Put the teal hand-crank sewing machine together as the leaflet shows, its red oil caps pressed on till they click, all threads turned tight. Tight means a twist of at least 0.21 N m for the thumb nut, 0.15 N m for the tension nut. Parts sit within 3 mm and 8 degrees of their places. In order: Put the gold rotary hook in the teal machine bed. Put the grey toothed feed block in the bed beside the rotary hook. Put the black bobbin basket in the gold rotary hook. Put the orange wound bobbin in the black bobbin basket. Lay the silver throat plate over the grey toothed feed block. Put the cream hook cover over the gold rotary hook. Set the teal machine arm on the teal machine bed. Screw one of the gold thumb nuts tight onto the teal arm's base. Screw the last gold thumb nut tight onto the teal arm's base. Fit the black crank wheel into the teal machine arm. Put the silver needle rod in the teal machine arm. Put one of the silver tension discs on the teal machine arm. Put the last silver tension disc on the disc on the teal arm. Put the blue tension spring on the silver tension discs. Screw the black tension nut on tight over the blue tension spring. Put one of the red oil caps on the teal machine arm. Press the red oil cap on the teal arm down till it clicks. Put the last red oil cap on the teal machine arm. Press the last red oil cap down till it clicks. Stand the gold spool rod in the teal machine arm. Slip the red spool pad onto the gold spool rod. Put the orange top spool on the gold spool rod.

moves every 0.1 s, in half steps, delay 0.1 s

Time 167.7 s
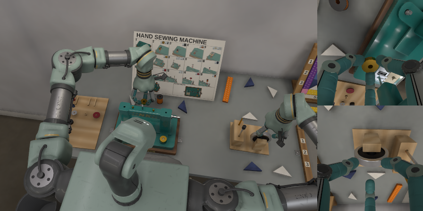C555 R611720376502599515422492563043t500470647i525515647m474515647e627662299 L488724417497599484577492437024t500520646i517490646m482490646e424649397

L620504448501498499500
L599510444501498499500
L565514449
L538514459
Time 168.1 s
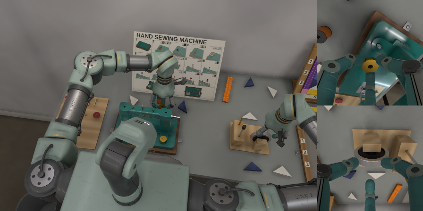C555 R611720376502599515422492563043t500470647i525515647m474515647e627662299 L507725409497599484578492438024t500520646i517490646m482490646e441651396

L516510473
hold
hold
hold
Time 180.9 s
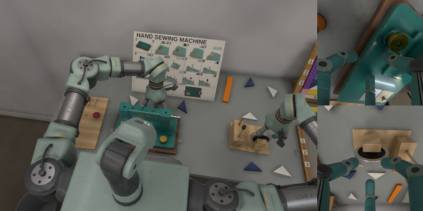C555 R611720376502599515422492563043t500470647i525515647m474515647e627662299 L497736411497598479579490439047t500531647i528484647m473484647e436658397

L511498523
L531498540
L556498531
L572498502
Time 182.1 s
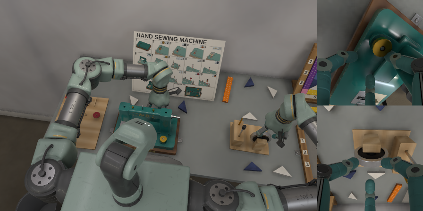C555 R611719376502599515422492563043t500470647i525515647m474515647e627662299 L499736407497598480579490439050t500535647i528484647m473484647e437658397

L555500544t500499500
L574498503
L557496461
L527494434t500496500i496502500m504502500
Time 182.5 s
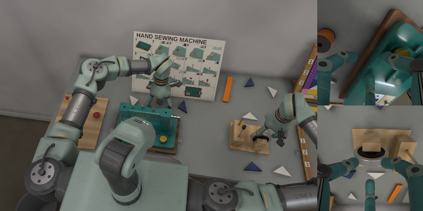C555 R611720377502599515422492563043t500470647i525515647m474515647e627662299 L504737416497598479579490439048t500532647i528484647m473484647e445659396

L512492432504492499500t500495500i496503500m505503500
L510490439507484499500t500496501i495503500m505503500e484502504
L506492455510474499500t500499500i499501500m501501500
L503492477513466499500t500492497i491505496m509505496
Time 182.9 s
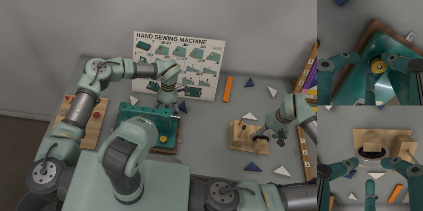C555 R611720377502599515422492563043t500470647i525515647m474515647e627662299 L510736408497598481581491442040t500529647i525486647m477487647e446658396

L501496490511462500500t500482493i479512490m521512489
L500498497508462500500t500479491i476514487m525514486
L499500499506472500500t500502501i502499502m497498502
Lt500501500i499500500m499501501
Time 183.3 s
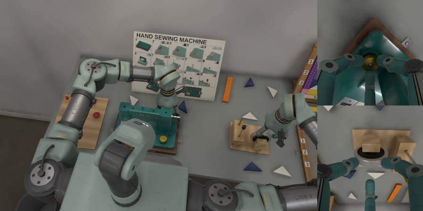C555 R611720376502599515422492563043t500470647i525515647m474515647e627663299 L510735405501599487590494458022t500521645i517490644m486491643e443659396

Lt500499500i498501500m499502501
Lt500495499i494503498m504505498
Lt500487494i485508492m515511491
Lt500479488i475514483m526517481
Lt500474484i470517477m531520475
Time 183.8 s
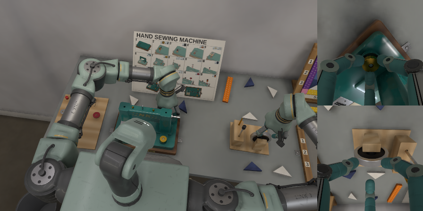C555 R611720376502599515422492563043t500470647i525515647m474515647e627663299 L510736405502599488593494464024t500521645i517490644m484490645e442659397

L499496499501502499500t500475485m529520476
L499496499501512499500
L499496499500526500500
L499496499500538500500
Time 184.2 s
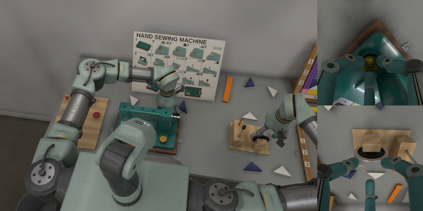C555 R611720376502599515422492563043t500470647i525515647m474515647e627663299 L510736405502599489593494463021t500520644i515490643m485490644e442659397

L499496499500544500500
L500496497500544500500i474518479
L499496496500544500500
L499496496500546500500i477520480m532517476
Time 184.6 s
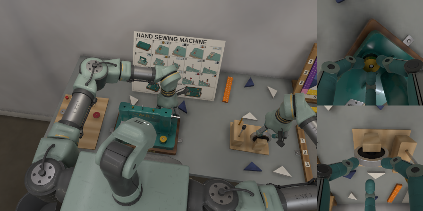C555 R611720376502599515422492563043t500470647i525515647m474515647e627663299 L510736405499599489583494444021t500520644i512489643m483492644e444658396

L499496496500546500500
L499496496500546500500
L497496494500544500500i478522480m533516475
L497496494500532500500
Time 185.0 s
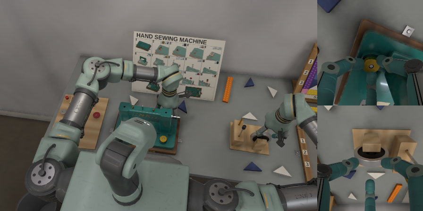C555 R611720376502599515422492563043t500470647i525515647m474515647e627662299 L510736405497599489567494426021t500520644i512488643m483493644e446656396

hold
Li478524480m533515475
L496496496500504500500
hold
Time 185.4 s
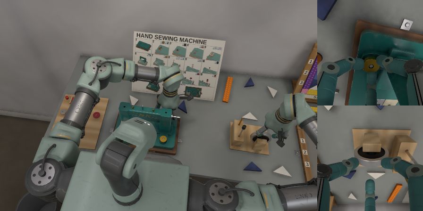C555 R611720376502599515422492563043t500470647i525515647m474515647e627662299 L510736405495599489557494418021t500520644i512488643m483493644e447656396

Lt499475486i479525480m534514475
Lt500481490i481517485m527512483
L496496496500500500500t500493497i494507496m510504495
L496496496500496500500t500501500i501500500m499500500
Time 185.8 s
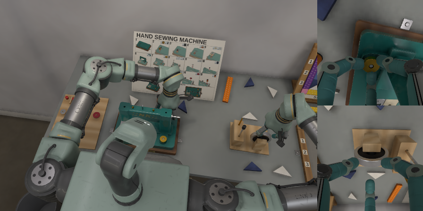C555 R611720376502599515422492563043t500470647i525515647m474515647e627662299 L510736405495599490556494417021t500520644i512488643m483493644e447656396

L496496496499492501500t500502500i502499500m498499500
L496496496496484501500
L497498497496474501500
L497498497496462501500
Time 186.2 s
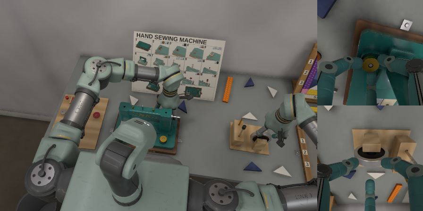C555 R611720376502599515422492563043t500470647i525515647m474515647e627662299 L510736405495599488560494420027t500523645i515486644m481492644e447656396

L496498499499454501500
L496496499500450500500t500499500i498501499
L496496499500448500500i498502499m501501500
L496498499501448499500
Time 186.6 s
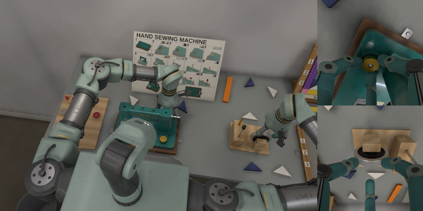C555 R611720376502599515422492563043t500470647i525515647m474515647e627663299 L510736405497599486577493437027t500523645i515486644m480492645e446657396

L497498497503450500500t500498500
L497498497506454500500i497501499
L497498497506468500500t500498499
Lt500498499i496500499
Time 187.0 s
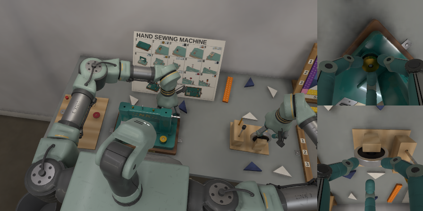C555 R611720376502599515422492563043t500470647i525515647m474515647e627663299 L510736405501599488592494461026t500523645i516488644m480492645e443658396

Lt500497499
Lt500499500i500503501m504499500
Lt500491497i491509496m514505495
Lt500483492i481514488m523511487
Lt500481491i478514485m524512485
Li478513486
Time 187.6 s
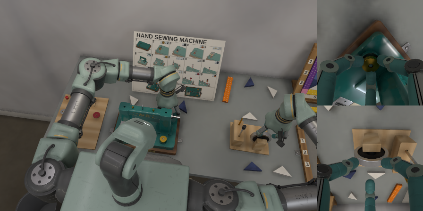C555 R611720376502599515422492563043t500470647i525515647m474515647e627663299 L510736405502599489593494464023t500521645i516489644m483492645e442658397

L497496497500506500500
L497496497500512500500t500481491i478513486m523512485
L497496497500518500500t500481490i477514485m524513484
L497496497500522500500t500480490i477514484
L497496497500524500500i476515483m525513483
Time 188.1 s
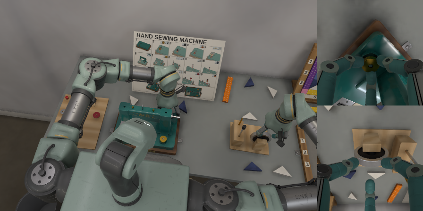C555 R611720376502599515422492563043t500470647i525515647m474515647e627663299 L510736405501599489591494460023t500521645i515489644m483493645e443658396

L497496497500524500500t500479489m526513482
L497496497500522500500i476517483m527512482
L497496497500522500500
L496496499500522500500t500483492i481516487m523508487
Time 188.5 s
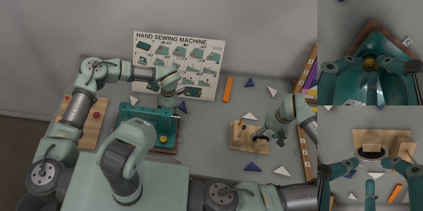C555 R611720376502599515422492563043t500470647i525515647m474515647e627663299 L510736405500599489585494448022t500520645i514487644m482495644e444657396

L497496497500522500500
L497496497500522500500
L497496497500524500500t500480489i479519483m527508483
L497496497500524500500t500478487i476521480m531509480
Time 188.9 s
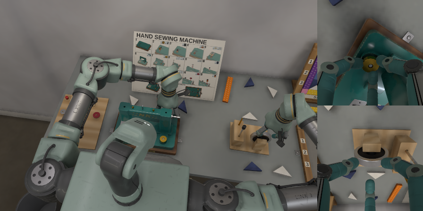C555 R611720376502599515422492563043t500470647i525515647m474515647e627662299 L510736405498599489579494439022t500520645i513487644m482496644e445657396

L497496500500524500500t500475485i473524476m534510476
L497496500500524500500m534509477
L497496500500522500500t500476486i475525477
L496496499500522500500i476526477m534507477
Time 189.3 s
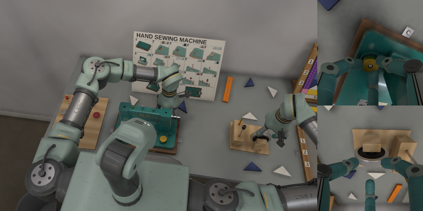C555 R611720376502599515422492563043t500470647i525515647m474515647e627662299 L510736405497599489571494429021t500519644i512486643m482498644e446656396

L496496499501522499500
L496496499501524499500i477527477m535505478
L497496500500524500500
L497494500500518500500i478529477m535503478
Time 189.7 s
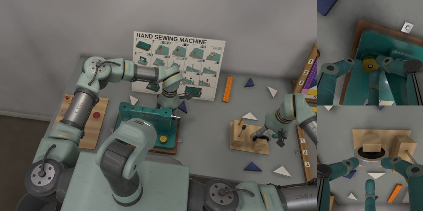C555 R611720376502599515422492563043t500470647i525515647m474515647e627663299 L510736405496599490562494422021t500519644i511485643m482499643e447656396

hold
Li478530476m535502479
hold
Li478531475m536500479
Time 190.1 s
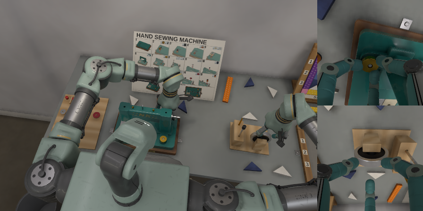C555 R611720376502599515422492563043t500470647i525515647m474515647e627663299 L510736405495599490556494418021t500519644i511485643m482499643e447655396

hold
Lt500481490i480525481m529502484
L497496500500500500500t500493497i493508495m509502496
L497496500500496500500t500501500i501500500m499500500
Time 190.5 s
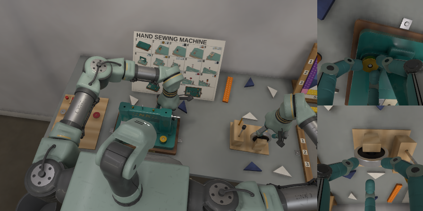C555 R611720376502599515422492563043t500470647i525515647m474515647e627663299 L510736405495599490556494418021t500520644i511485643m482499643e447655396

L497496500497492500500t500502500i502499500m499499500
L496496499496486501500
L496496499496474501500
L497498497499462501500
